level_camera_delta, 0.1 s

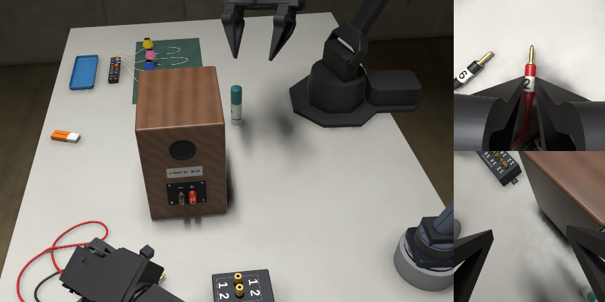R 42 433 728, -14 77 -62, -87 20 45, 66. L -138 675 417, 21 89 42, 71 16 -69, 8. Camera 688, -1 67 74, 100 1 0

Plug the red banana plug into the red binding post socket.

R500500500500500500500 L501500500500496500492
